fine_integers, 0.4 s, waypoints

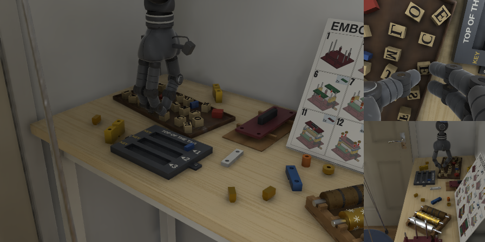R 683 -51 43, -3 1 -100, -94 33 3, 11, tips 0 -17 177, 15 16 178, -15 16 178. Base. Camera -155 -378 423, 86 28 -43, 31 -95 -2
68266,-5133,4295,18113,-25440,-437,1079,0,-1736,17654,1517,1601,17799,-1517,1586,17803,0,0,0

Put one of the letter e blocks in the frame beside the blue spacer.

68317,-5117,4164,18112,-25455,-433,0,0,-932,17657,1517,832,17810,-1517,817,17813,-23,6,0
